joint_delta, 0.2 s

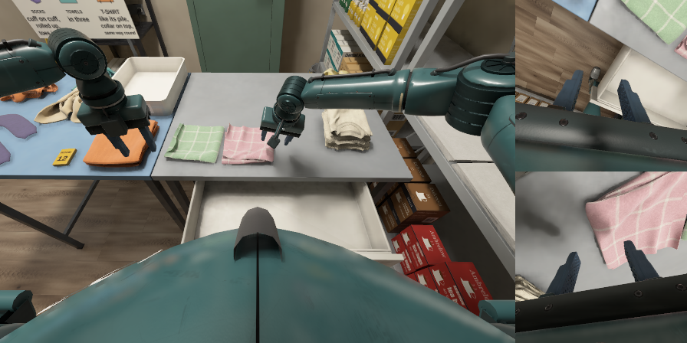R joints 89 19 -110 78 77 -55 -105, 580 -55 893, 33 11 -94, 12 98 16, 63. L joints 96 59 -98 106 92 -86 -118, 446 280 990, 0 0 -100, 26 -97 0, 50. Torso joints 428. Base. Head 0 53. Camera 104 0 1348, 61 0 -79, 0 -100 0

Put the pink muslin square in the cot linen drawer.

R481481505447508515453496 B500500500
